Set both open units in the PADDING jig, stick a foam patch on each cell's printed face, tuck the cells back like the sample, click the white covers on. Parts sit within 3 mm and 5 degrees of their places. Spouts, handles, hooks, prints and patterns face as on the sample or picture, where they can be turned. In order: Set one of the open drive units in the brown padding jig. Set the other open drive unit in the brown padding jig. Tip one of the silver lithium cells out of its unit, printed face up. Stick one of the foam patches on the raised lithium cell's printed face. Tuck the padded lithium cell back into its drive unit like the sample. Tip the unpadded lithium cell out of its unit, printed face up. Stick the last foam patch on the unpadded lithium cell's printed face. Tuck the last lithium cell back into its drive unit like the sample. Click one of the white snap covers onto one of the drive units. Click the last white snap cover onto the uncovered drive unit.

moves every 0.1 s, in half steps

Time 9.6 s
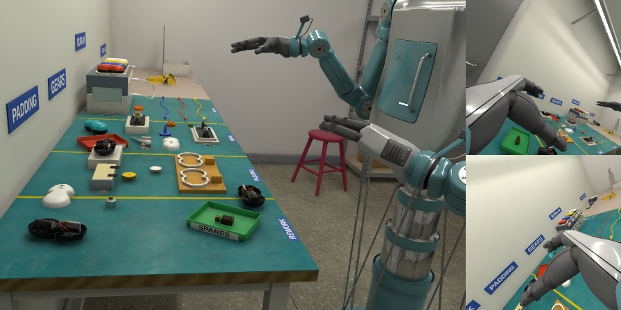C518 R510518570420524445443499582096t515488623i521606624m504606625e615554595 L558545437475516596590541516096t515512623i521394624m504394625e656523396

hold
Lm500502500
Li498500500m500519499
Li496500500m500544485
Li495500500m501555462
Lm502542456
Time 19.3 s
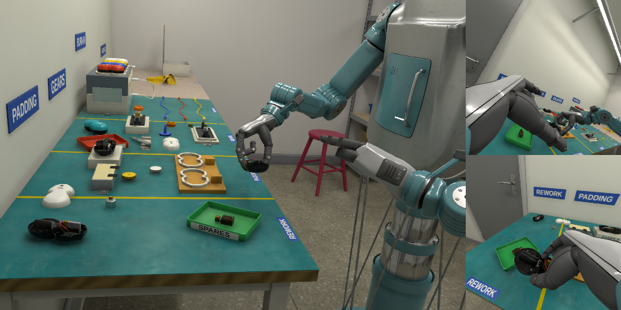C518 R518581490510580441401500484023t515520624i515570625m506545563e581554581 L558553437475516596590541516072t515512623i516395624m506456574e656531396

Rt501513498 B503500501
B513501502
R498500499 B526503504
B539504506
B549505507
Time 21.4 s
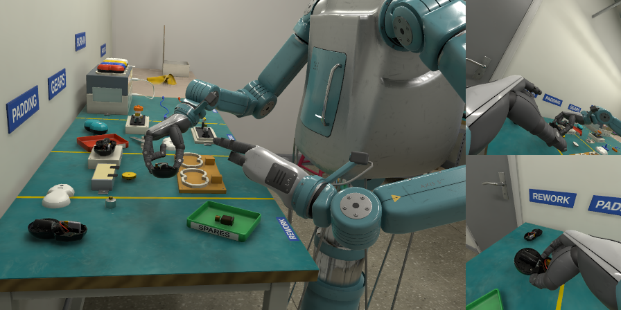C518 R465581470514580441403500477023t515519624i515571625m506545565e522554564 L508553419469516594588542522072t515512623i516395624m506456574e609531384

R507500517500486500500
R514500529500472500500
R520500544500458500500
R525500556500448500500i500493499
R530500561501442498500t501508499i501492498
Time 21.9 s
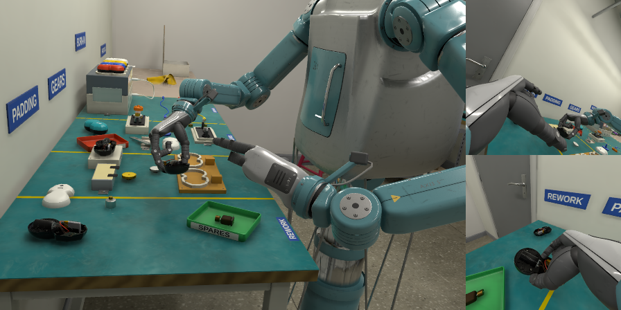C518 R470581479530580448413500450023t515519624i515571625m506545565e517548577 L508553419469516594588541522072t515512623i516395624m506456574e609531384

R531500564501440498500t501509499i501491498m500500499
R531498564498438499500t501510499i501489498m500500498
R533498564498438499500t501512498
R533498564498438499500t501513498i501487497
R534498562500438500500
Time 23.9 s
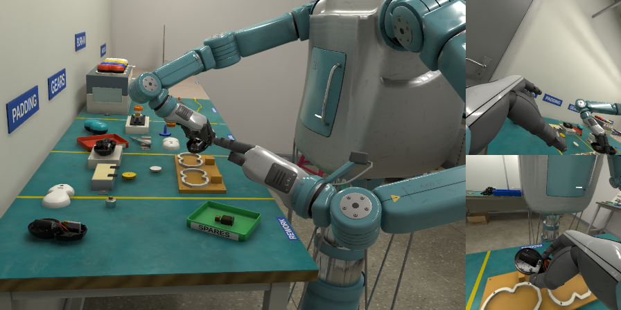C518 R482581533523580556592500462023t515520624i515570625m506545563e492519559 L508553419469516594588541522072t515512623i516395624m506456574e609531384

R472500525500438500500e491472466
R474502526500442500500e494480479
R478516531500448500500t500511498i501489498
R485530535500458500500t500507499i501493499
R493544538500472500500t500505499i501495499
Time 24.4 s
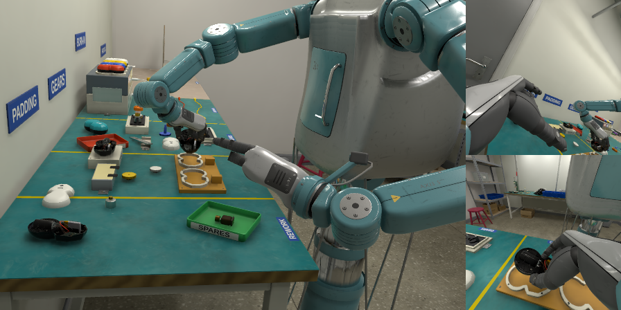C518 R475583540496580560600500507023t515520624i515570625m506545563e491515555 L508553419469516594588542522072t515512623i516395624m506456574e609531384

R497552537500486500500m500500501
R500544529500494500500m500500502
R503530520
R502514509
hold
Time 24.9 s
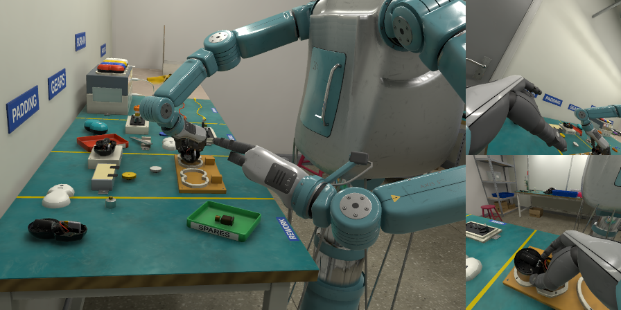C518 R474594548490580559598500518024t515519624i515570625m506545565e492520557 L508553419469516594588541522072t515512623i516395624m506456574e609531384

hold
hold
hold
R500500500492500500500
R500502500484498499500
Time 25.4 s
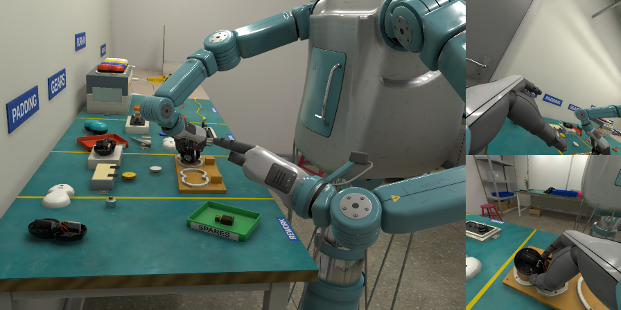C518 R474594548490581557598500518024t515519624i515570625m506545565e492519558 L508553419469516594588541522072t515512623i516395624m506456574e609531384

R501504502474498496500
R501506502466498494500
R499508502472498496500
R499510502484498499500
R502510501492498500500
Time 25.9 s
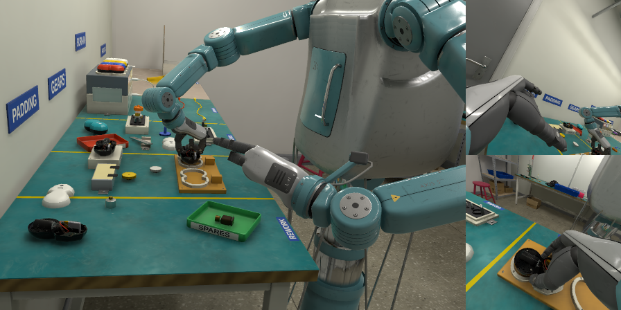C518 R475596547491592538598501519024t515519624i515570625m506545565e492518568 L508553419469516594588542522072t515512623i516395624m506456574e609531384

R500508500
hold
hold
Ri500495499
Rt500502500i500498500
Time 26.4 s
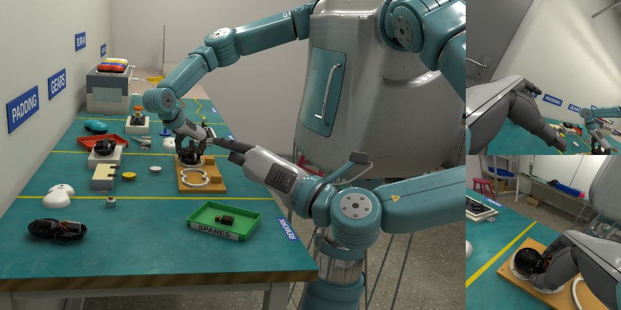C518 R475597547491593536598502520024t515519624i515571625m506545565e492518568 L508553419469516594588542522072t515512623i516395624m506456574e609531384

Rt500499500i500501500
Rt500498500i500502500
Rt500498500i500502500
Ri500502500
Rt500499500
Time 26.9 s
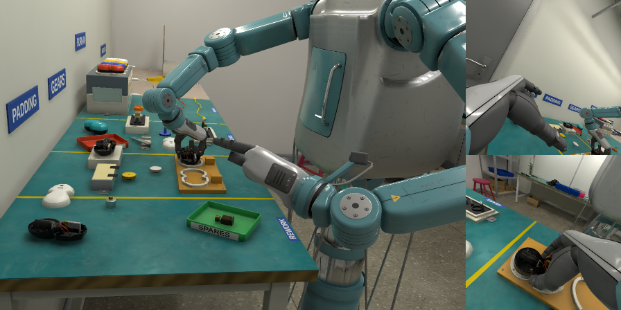C518 R475597547491593536598502520027t515517624i515573625m506545565e492518568 L508553419469516594588541522072t515512623i516395624m506456574e609531384

R500494500e496490499
R501482498
R502454492
R503432489
R504432487t500501500i500501500m500499504
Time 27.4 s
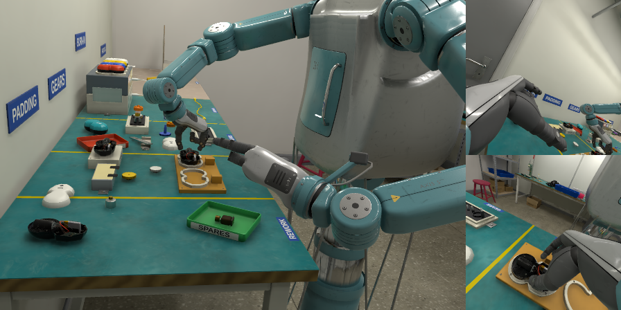C518 R475588546491593536598502520028t515516624i515574625m506545565e491513571 L508553419469516594588541522072t515512623i516395624m506456574e609531384

R503446489m500499507
R502470492i500502500m500499507
R499490498t500501500i500501500m500500505
R500498500m500500503
hold
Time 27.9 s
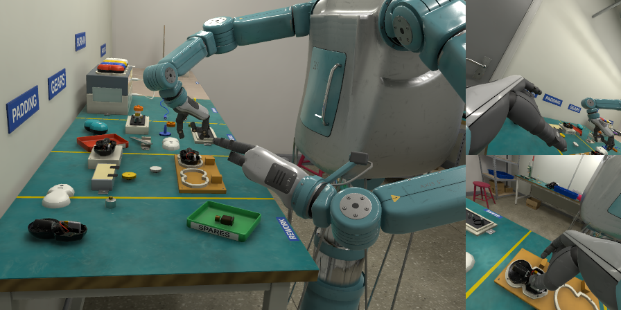C518 R475581544491593536598502520027t515518624i515576625m506543573e490510572 L508553419469516594588542522072t515512623i516395624m506456574e609531384

R500500500
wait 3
R500498500 L500502500e498496493
Re495500503 L500510500e493492483
Re492504506 L500520500e488492478
Re491510510 L498528499e486498477
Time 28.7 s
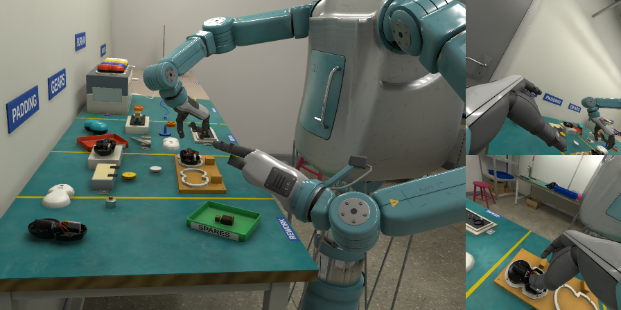C518 R475581544491593536598502520027t515518624i515576625m506543574e489510573 L508555419469516594588541522072t515512623i516395624m506456574e607530381

Re490516512 L500532500e485504479
Re490518512 L500532500e487508481
R500500500e493516510 L500528500e486506483
Re494514507 L500522500e486500485
L500512500e488492486
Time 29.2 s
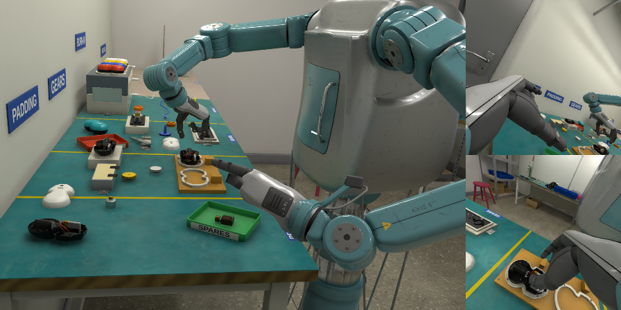C518 R475581544491593536598502520027t515518624i515576625m506543574e487514576 L508563419469516594588542522072t515512623i516395624m506456574e603531376

Le492492491
L500500500
hold
hold
hold
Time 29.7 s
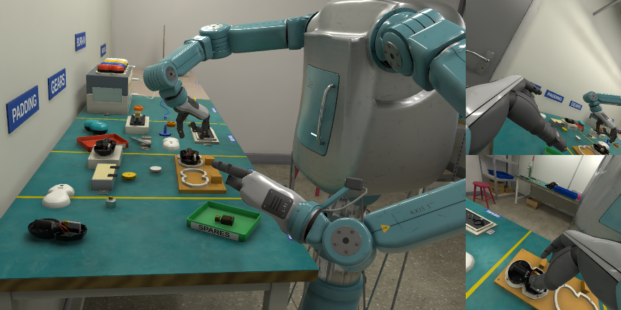C518 R475581544491593536598502520027t515518624i515576625m506543574e487514576 L508564419469516594588542522072t515512623i516395624m506456574e602530375

L491504502499494496500t500497501i499502501
L478506504498488491500t500495501i499504501
L458512506496478484500t500496501i500505501
L438518511496468480500t500495501i500505501
L421522514493458473500t500495500
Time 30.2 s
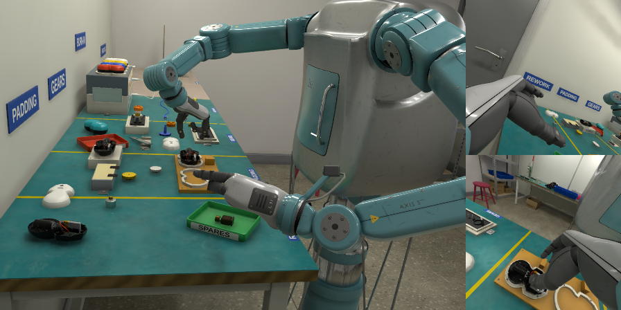C518 R475581544491593536598502520027t515518624i515576625m506543574e487514576 L499566420457522588588533534062t515507624i515404626m506456574e603534377

L410524515493452469500i500499499
L406524516493450467500
L405526518491450466500i500496498
L405526518491450466500i500496498e432622615
L403524517491450466500t500497501i500494499e404606626
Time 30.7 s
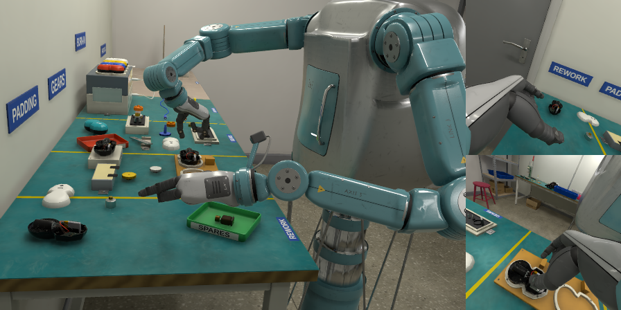C518 R475581544491593536598502520027t515518624i515576625m506543574e487514576 L474574423434543562572512568056t515503624i515407627m506456574e595561398

L401524516491448466500t500492501i500499500m500500498e379582633
L401524518492448464500t499500500i500496498m500500501
R500502500 L400524520494448465500t500503500m500500501e352522610
L398524520493450467500m500500501e347488573
L396526519493452469500e345458543
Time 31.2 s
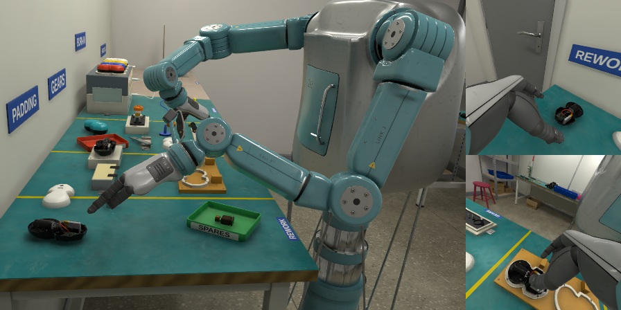C518 R475581544491593536598502520027t515518624i515576625m506543574e487514576 L448582427431567527536499593056t515503625i515406627m506456575e559572426

L401528518492458471500e349436532
L412528514494466477500i500496498e372430531
L426528509496476486500t500497500i500496499m500500499e401434537
L448524505498488493500t500492501i500501500m500500497
L470518503t500487501i500506501
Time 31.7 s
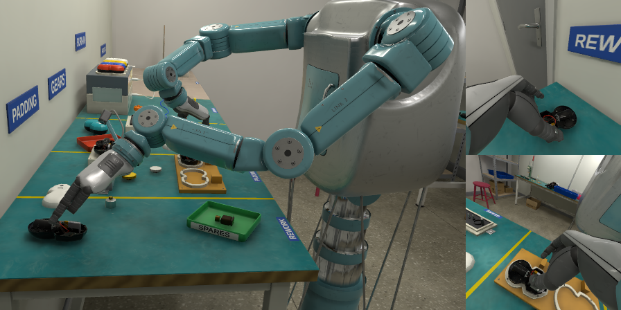C518 R475581544491593536598502520027t515518624i515576625m506543574e487514576 L426589429439579506509500600054t516500625i515407627m506456573e529556435

L487512500501500498500t500489501i500507501m500500497
Lm500500497
Lt500496500i500501500m500500497
Lm500500497
Li500498499m500500497
Lt499514499i499485497m500500506
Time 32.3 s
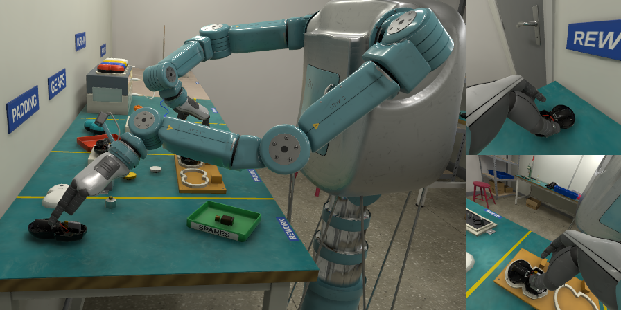C518 R475581544491593536598502520027t515518624i515576625m506543574e487514576 L425591429440580506509500600036t516488626i516418629m506456567e527554436

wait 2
Lt500505499
hold
Li500495498
Lt500497500m500500499
Lt500492501i500501500m500500497
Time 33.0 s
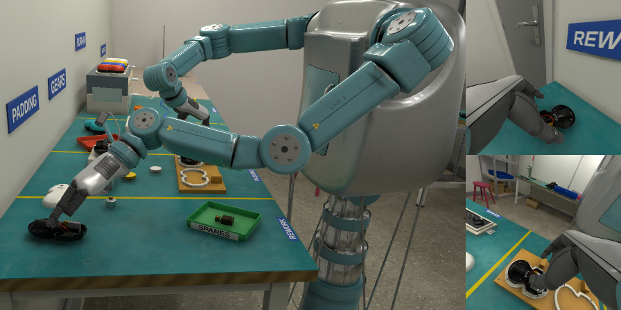C518 R475581544491593536598502520027t515518624i515576625m506543574e487514576 L425591429440580506509500600056t515503625i515407627m506456574e528554436

Lt500487501i500506501
Li500506501m500500497
L498506501t500501499i500492497m500500502
L494518500t500499499i500495497
L487530500t500495499i500497497
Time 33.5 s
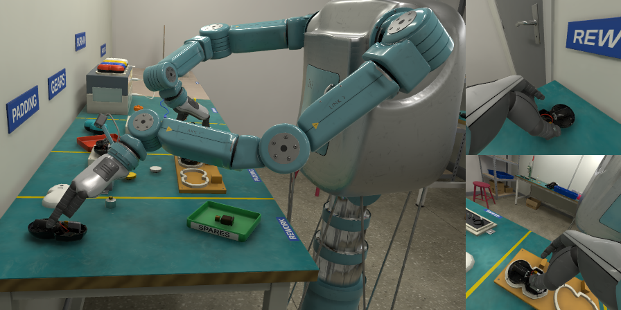C518 R475581544491593536598502520027t515518624i515576625m506543574e487514576 L424592429440580506510500600046t515493625i515409628m506456573e527554436

L485540500500502500500t500492500
L487538500t500490500i500505499e484482504
L491528502t500490500i500511500e484484499
L494516498t500491500i500512500e488488498
Lt500500499i500511500e494494498
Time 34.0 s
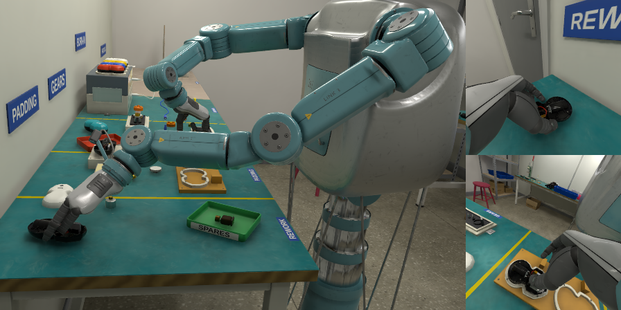C518 R475581544491593536598502520027t515518624i515576625m506543574e487514576 L421600430440580506510500599027t515480625i515420626m506456574e523550438

Lt500506500i500512500
L500500500t500499500i500502500
Lt501491499i501504499m500500499
Lt501485498i501507498m500500497
Lt501487497i501511497
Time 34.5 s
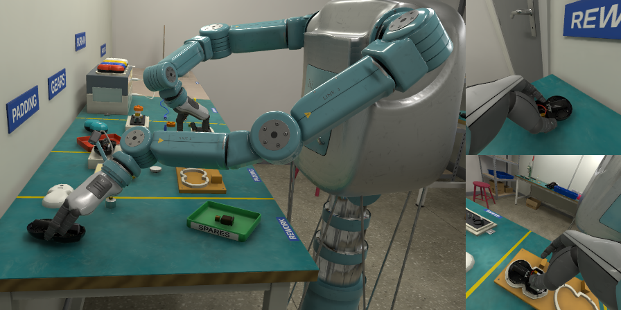C518 R475581544491593536598502520027t515518624i515576625m506543574e487514576 L421601429440580506510500599023t515479624i516426625m506456573e523549437

Lt500487497i501514497m500500497
Lm500500497
Li501512498m500500497
Lt501487498m500500497
hold
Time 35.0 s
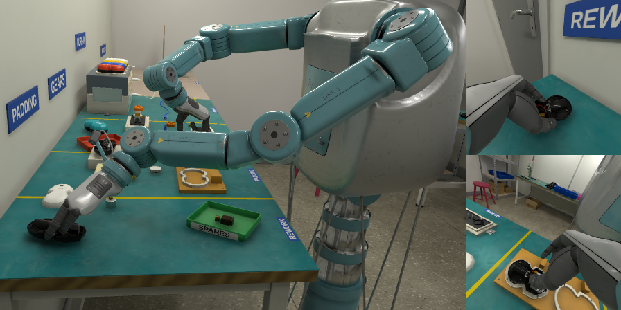C518 R475581544491593536598502520027t515518624i515576625m506543574e487514576 L421601429440580506510500599022t515478624i515427625m506456568e523549438

Lm500500497
L500498500
L501490502
L505476506m500499497
L511454514
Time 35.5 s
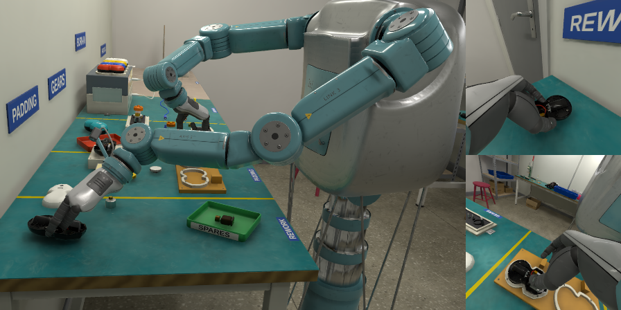C518 R475581544491593536598502520027t515518624i515576625m506543574e487514576 L422598430440580507510500599022t515478624i515426625m506456565e524550437

L515436519
L522430530498506499500e516516482
L531436543498514499500
L544456557500526500500
L550474569500534500500
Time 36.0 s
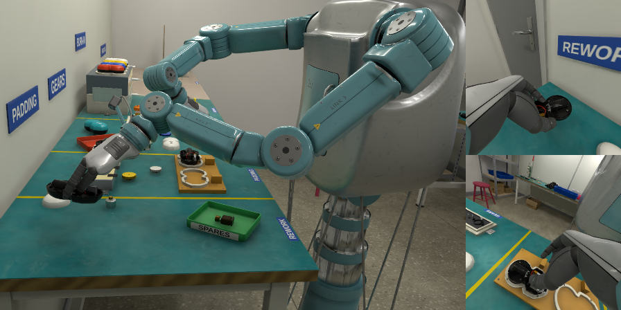C518 R475581544491593536598502520027t515518624i515576625m506543574e487514576 L429582440441580512520500598022t515478624i515426625m506455563e530556433

L556490577500540500500
L559498582500544500500e546530478
L561502583500546500500e543526475
L559502582500546500500e538520478
L559502582501546498500e532516483
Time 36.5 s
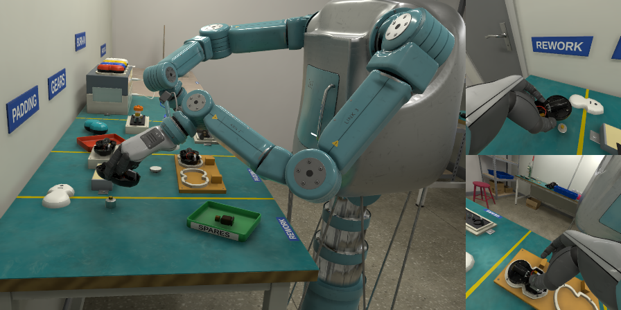C518 R475581544491593536598502520027t515518624i515576625m506543574e487514576 L445581462450580533556501583022t515478624i515426625m506455563e542564427

L559500582502544499500e527512485
L559500582502544501500e523510486
L558500584500546500500e516506488
L558500584501546498500e511504491
L558500584501546498500e506502493
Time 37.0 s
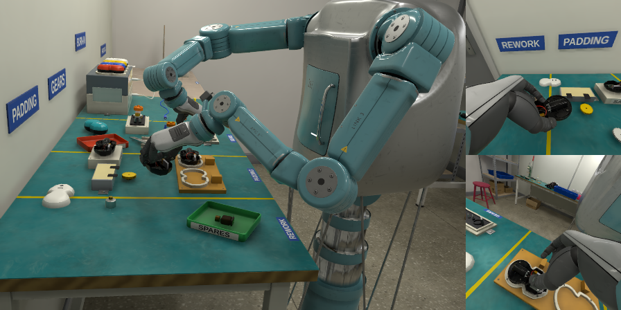C518 R475581544491593536598502520027t515518624i515576625m506543574e487514576 L461581485468580551585500553022t515478624i515426625m506455563e547566424

L558502584500544500500e503500497
L555506581500542500500
L550518576502536501500
L546532568502528499500
L538544553501518498500
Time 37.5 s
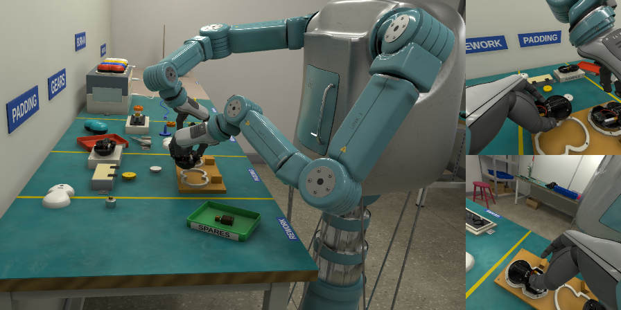C518 R475581544491593536598502520027t515518624i515576625m506543574e487514576 L476585506487580559598500521022t515478624i515426625m506455563e549567426

L528548540500508500500
L518540524
L511526514
L505512506
hold
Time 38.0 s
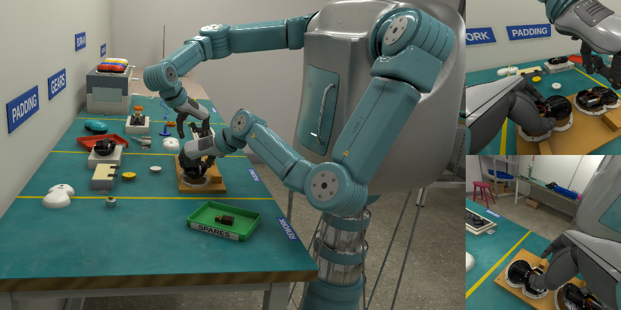C518 R475581544491593536598502520027t515518624i515576625m506543574e487514576 L481594512489580559598500518022t515478624i515426625m506455563e553570430

hold
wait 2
L499504498499504498500
L497510497498508493500
L497514497498508493500
L498514499497506495500e486494492
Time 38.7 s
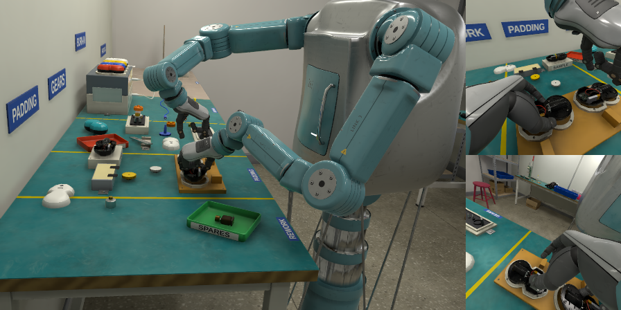C518 R475581544491593536598502520027t515518624i515576625m506543574e487514576 L480596512494581558599497514022t515478624i515426625m506455563e551569428

L500512500e491496495
L500508500
L500506500
hold
hold
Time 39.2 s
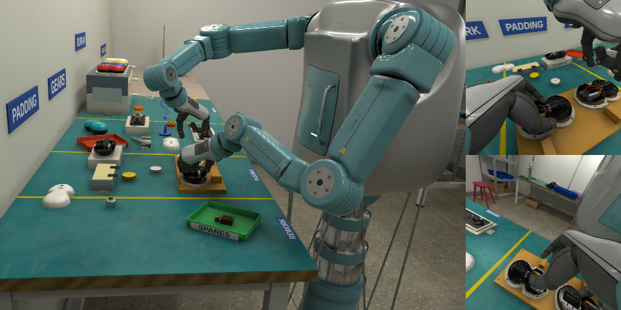C518 R475581544491593536598502520027t515518624i515576625m506543574e487514576 L480597512496581558599497512022t515478625i515427625m506455563e550568428

L500500500500500500500
hold
hold
hold
Lt501492498i501507499
Lt500499500i500501500
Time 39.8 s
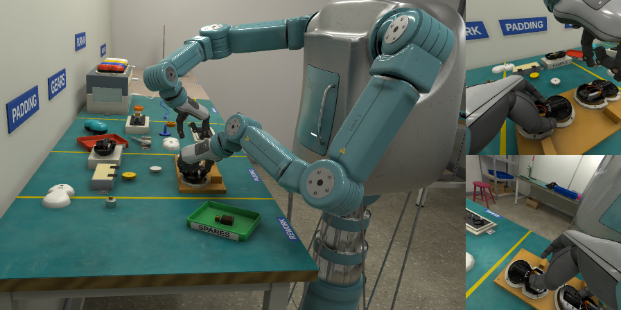C518 R475581544491593536598502520027t515518624i515576625m506543574e487514576 L481597512496581558599497512023t515479624i515427625m506455563e550568428

Lt500501500i500499500
Lt500501500i500498500
Lt500501500i500498500
Lt500501500
L500498500
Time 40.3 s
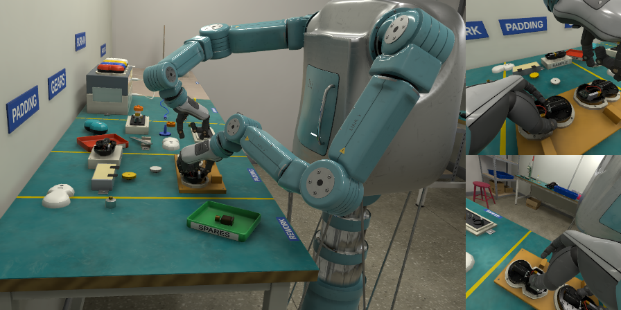C518 R475581544491593536598502520027t515518624i515576625m506543574e487514576 L480597512496581558599496512026t515481625i515424625m506455563e550568428

L500492500
L501478496501500498500
L502452486
L502434478t500502500m500501503
L502436478t500501500i500501500m500501506
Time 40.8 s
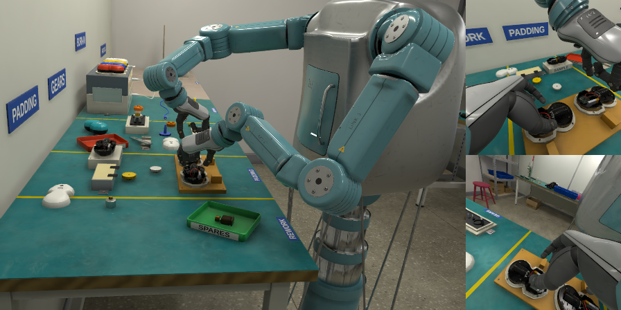C518 R475581544491593536598502520027t515518624i515576625m506543574e487514576 L481588509496581558599496512027t515482625i515424625m506455563e548567426

L501454482
Li500500501m500500506
L501494498m500500506
L500500500
Lm500500503
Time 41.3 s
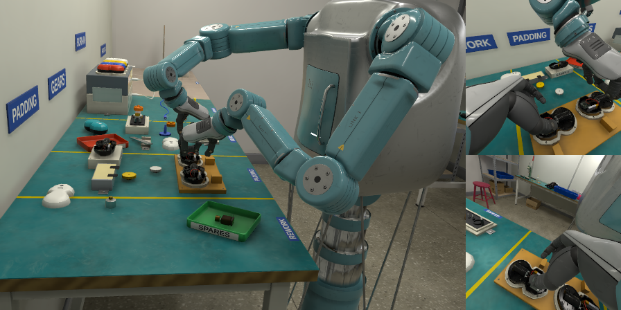C518 R475581544491593536598502520027t515518624i515576625m506543574e487514576 L481582507496581558599496512027t515482625i515424626m506456573e547566424

hold
L500500500
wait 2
R499500498t500504500i500496500 L500500500495504503500
R495500496499500504500t500510500i500490500e497490495 L500500500491510508500
R488502490496500507500t500512500i500488500e495482494 L502500499483518514500e484486483
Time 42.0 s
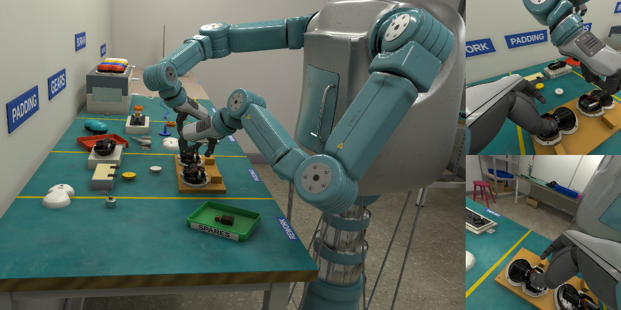C518 R475581544490593536598503520018t515523624i515570626m506543574e487514576 L481582507496584555600500508027t515482625i515424626m506456574e546565424

R483502487493498510500t500502500i500497500e495482494 L505502497478524518500
R476504482490496514500t501506499i501493499m500500498 L506502495472532523500
R471504477487496517500t500502500i500498500m500500501 L506502495469536528500
R467504471484496520500t500502500i500497500m500500501 L506502495466538530500
R461506470483496522500t500505499i501493498m500500499 L507502496466538530500
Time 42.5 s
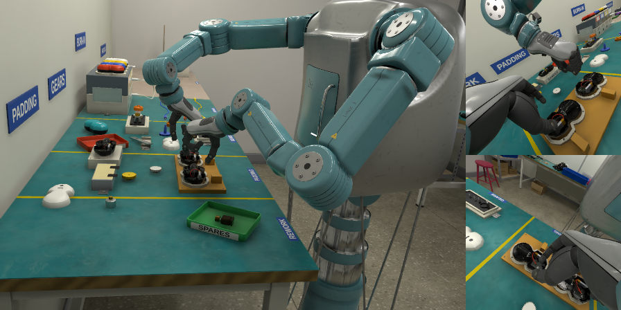C518 R467582537475594525596520521009t515529624i516563625m506543574e486511575 L482583505488594532594521474027t515482625i515424626m506456574e540560418

R457506468482496524500t500499500i500499500m500500501 L507502496467538528500
R456508466480496525500t500503499i500496499m500500499 L509504498467538528500
R456508466479494527500t499499501i499504501m500500501 L508504502464538529500e471470485
R456508466480494525500t500502500i500499500 L505504510464538529500
R456508466480496525500t500499501i500503501 L502506528467538528500
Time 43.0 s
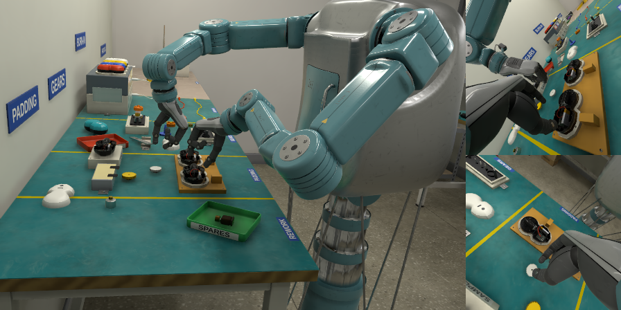C518 R454584527453588507587545520006t515531624i516561625m506543574e486511575 L483584505469595508571529436027t515482625i515424626m506456574e534553414

R456510466480496525500 L499506546467538528500
R458510467482494524500 L497506560467538528500
R458514467483496522500 L496506570467538528500
R460518467486496519500 L497506574466540530500
R461520472489496516500 L497506574466538530500e459466569
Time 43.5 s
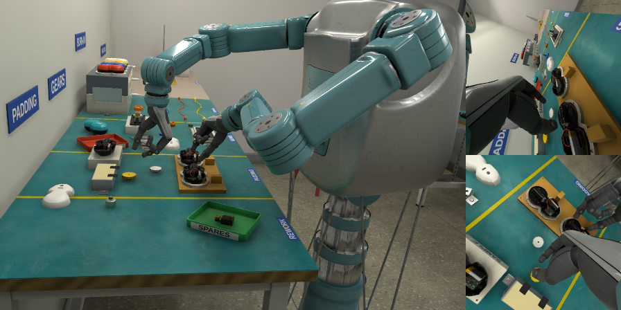C518 R442588518437577493576563515008t515530624i516563626m506543574e486514573 L482585522445584495536518409027t515482625i515424626m506456574e523548427

R466520475490498512500 L495508574467536528500e464466573
R471520477493498508500 L495510574470534524500e480484573
R478518483496500505500 L495514572478526518500e502510570
R485514487499500504500 L496518563486518512500e519524562
R490510491 L498516548494510507500e522524546
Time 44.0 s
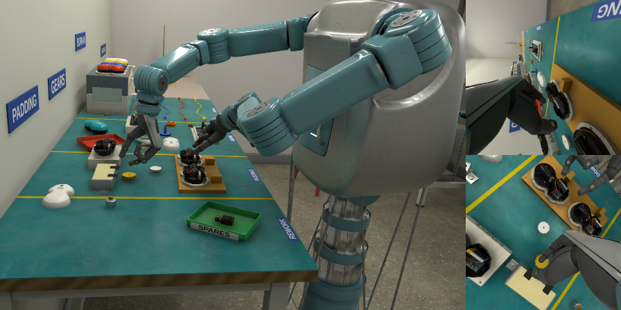C518 R436592513433573489572568513008t515530624i516563626m506543574e486517568 L480589540430571493512502401027t515482625i515424626m506456574e520546446

R493508494 L500510529e518518530
L500506515
L501502504500500500500
hold
hold
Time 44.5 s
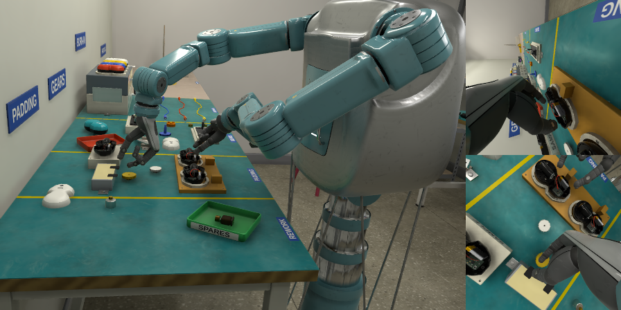C518 R435593512433573489572568513008t515530624i516563626m506543574e486518566 L480590543430571493511502401027t515482625i515424626m506456574e523548450

hold
R494506500 L498506499t501497500i500505500
R490512499 L498512499500502500500i500505499e513514500
R486518498 L501520498t501492499i501509498m500500498e519522499
R484520497 L501522498500502500500t500499500i500502500m500500501e517520499
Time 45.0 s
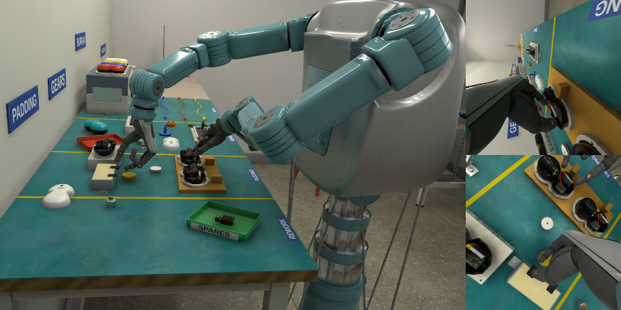C518 R433596512433573489572568513008t515530624i516563626m506543574e486519564 L480593542430571494510502401019t516477624i516431625m506456573e525551450

R482516499 L501520498t500496499i500505499m500500499
R484508497 L500514500t499501500i499497500m500500501
R486502498 L500512500i500498500
R490500497 L500510500i500497501
R494500498 Li500498501
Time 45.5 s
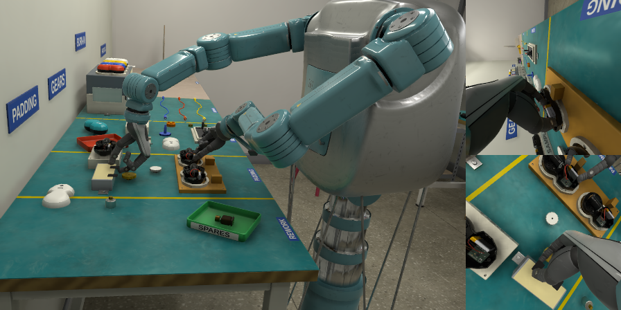C518 R429597511433573489572568513008t515530624i516563626m506543574e487521560 L480595542429570495509502400019t514478624i515430625m506456574e526553450

Lt501500501i500497501
hold
hold
Lt502501500
hold
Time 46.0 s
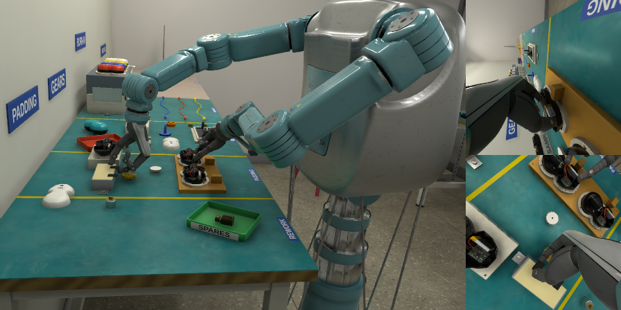C518 R429597512433573489572568513008t515530624i516563626m506543574e487521560 L480595543429570495509502400020t514477625i515429625m506456574e526553450

Li501498500
Rt500503500i500497500 Lt502497500i501502500
R502500501t500506500i500495500 Lt501494500i501505500
R506498502i500494500
R508496502t500505500i501494500 Lt500500499i500503500
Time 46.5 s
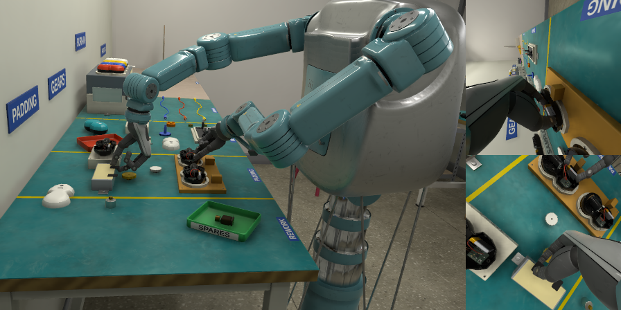C518 R430597512433573489572568512001t515535625i516558626m506543574e487521561 L480595543429570495509502400017t515475625i515429626m506456574e526553450

R506498502t500505500i501494500 Lt500495499i501506499
Rt500505500i501494500 Lt501490498i502510498m500500498
R500500500t499505500 Lt501487497i502513497m500500497
Rt500502499i500497499 Lm500500497
R500500500t501506497i501493497m500500499 Lm500500497
